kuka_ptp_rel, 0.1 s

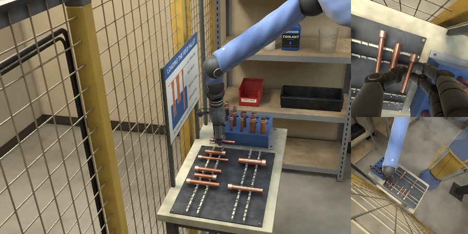R joints 99 29 -132 79 -59 11 -158, 884 -326 64, -1 -10 -99, 48 -88 9, 7, tips 0 -16 176, 15 18 178, -15 10 178. Torso joints 835. Base. Camera 139 1022 976, 52 -72 -46, -83 -55 -7

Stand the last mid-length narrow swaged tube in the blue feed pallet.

PTP_REL {A1 0.34, A2 2.06, A3 1.98, A4 2.05, A5 -0.75, A6 -0.87, A7 6.97}
GRIP(0.0)
